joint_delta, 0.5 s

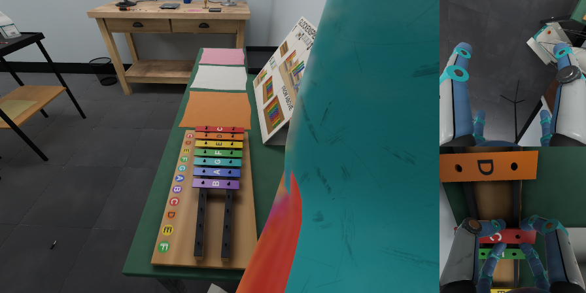R joints -23 91 -68 91 -20 1 122, -23 -630 29, 0 -1 -100, 95 -32 0, 31, tips 0 -22 122, 22 0 122, 0 22 122, -22 0 122. L joints 84 58 -52 88 -83 112 -40, 484 271 509, 0 -1 -100, 0 -100 1, 126, tips 0 73 123, 73 0 123, 0 -73 123, -73 0 123. Torso joints 647. Base. Head -60 45. Camera 116 -71 424, 35 -61 -71, -87 -50 0

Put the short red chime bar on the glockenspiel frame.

R536572430681518377497485t500516491i475500486m500476488r525500487 L499500500500499499500500 B500500500 E500500
